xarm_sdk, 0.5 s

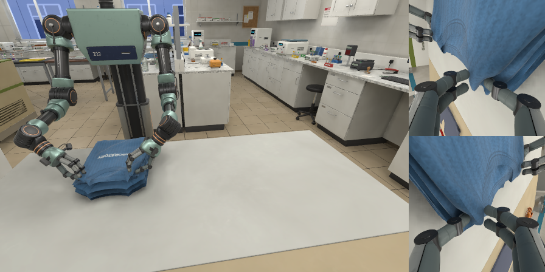R 560 -117 892, 28 69 -67, 25 62 74, 20, tips 0 -19 146, 12 19 147, -12 18 147. L 556 100 893, 28 -69 -67, -25 62 -74, 22, tips 0 19 145, 12 -19 146, -12 -20 146. Base. Camera 1254 300 1412, -87 12 -48, 14 99 -1
right.set_servo_cartesian([559.9, -116.7, 892.1, 132.0, 0.0, 157.7])
right.set_gripper_position(137)
right.move_thumb(0.0, -18.9, 145.5)
right.move_index(11.5, 18.9, 146.6)
right.move_middle(-11.5, 18.2, 146.7)
left.set_servo_cartesian([556.0, 100.3, 892.6, -132.2, 0.0, -158.1])
left.set_gripper_position(147)
left.move_thumb(0.0, 19.4, 144.9)
left.move_index(11.5, -19.0, 146.3)
left.move_middle(-11.5, -20.0, 146.2)
base.move(0.0, 0.0, 0.0)

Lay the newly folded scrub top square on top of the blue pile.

right.set_servo_cartesian([557.8, -120.0, 887.4, 132.0, -0.1, 157.7])
right.set_gripper_position(45)
right.move_thumb(0.0, -12.2, 145.3)
right.move_index(11.5, 12.5, 146.7)
right.move_middle(-11.5, 11.4, 146.5)
left.set_servo_cartesian([554.2, 103.7, 888.6, -132.2, 0.0, -158.1])
left.set_gripper_position(53)
left.move_thumb(0.0, 12.4, 145.4)
left.move_index(11.5, -11.3, 146.9)
left.move_middle(-11.5, -11.9, 146.9)
base.move(-0.2, 0.0, 0.0)
